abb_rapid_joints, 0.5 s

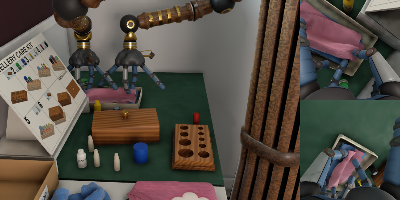R joints -2 52 -82 68 64 -79 -62, 564 216 50, -17 12 -98, -62 76 20, 26, tips 0 -23 179, 147 0 157, 0 23 179, -146 0 157. L joints 49 65 -104 74 67 -83 -20, 679 381 50, -17 12 -98, -60 78 20, 26, tips 0 23 179, 146 0 157, 0 -23 179, -146 0 158. Torso joints 505. Base. Camera -606 882 652, 75 -49 -44, -55 -83 -1
T_ROB_R: MoveAbsJ [-1.8,52.0,-82.4,67.7,63.6,-79.0,-62.0], vmax, fine, tool0;
T_ROB_R: g_MoveTo 25.9;
T_ROB_R: Set_thumb [0.0,-22.5,178.7];
T_ROB_R: Set_index [146.5,0.0,156.9];
T_ROB_R: Set_middle [0.1,23.0,179.0];
T_ROB_R: Set_ring [-145.5,-0.3,157.2];
T_ROB_L: MoveAbsJ [48.6,64.5,-103.9,73.5,67.1,-82.5,-20.1], vmax, fine, tool0;
T_ROB_L: g_MoveTo 26.3;
T_ROB_L: Set_thumb [0.0,23.3,178.9];
T_ROB_L: Set_index [145.8,-0.1,157.4];
T_ROB_L: Set_middle [0.4,-22.6,179.0];
T_ROB_L: Set_ring [-145.8,0.0,157.7];
Set_torso [504.9];
Set_base [0.0,0.0,0.0];

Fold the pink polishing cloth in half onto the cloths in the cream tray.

T_ROB_R: MoveAbsJ [-0.5,52.5,-82.0,68.9,64.0,-80.0,-62.5], vmax, fine, tool0;
T_ROB_R: g_MoveTo 26.1;
T_ROB_R: Set_thumb [0.0,-22.9,179.2];
T_ROB_R: Set_index [146.4,0.0,156.9];
T_ROB_R: Set_middle [0.1,22.8,179.2];
T_ROB_R: Set_ring [-145.6,-0.4,157.1];
T_ROB_L: MoveAbsJ [46.8,65.0,-102.6,72.3,67.6,-83.1,-20.5], vmax, fine, tool0;
T_ROB_L: g_MoveTo 26.7;
T_ROB_L: Set_thumb [0.0,23.4,178.9];
T_ROB_L: Set_index [145.9,-0.1,157.3];
T_ROB_L: Set_middle [0.4,-22.5,179.0];
T_ROB_L: Set_ring [-146.4,0.0,157.4];
